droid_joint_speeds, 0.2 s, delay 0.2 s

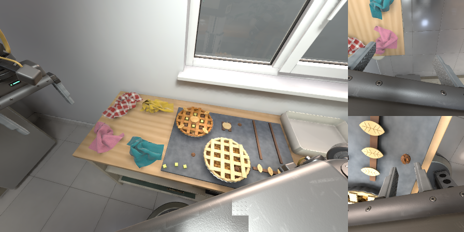R joints 59 103 -119 127 -34 -25 10, 129 -529 76, 0 0 -100, -100 3 0, 32. L joints 142 32 -119 119 -71 38 -143, 437 239 469, 1 0 -100, -70 71 0, 110. Torso joints 821. Base. Head -16 50. Camera 124 -21 732, 62 -18 -77, -28 -96 0

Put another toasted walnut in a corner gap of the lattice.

[-0.05, -0.13, -0.15, -0.12, 0.22, -0.02, -0.06, 0.71, 0.00, 0.00, 0.00, 0.00, 0.00, 0.00, 0.00, 0.00, 0.000, 0.000, 0.000, 0.00, 0.00, 0.00]
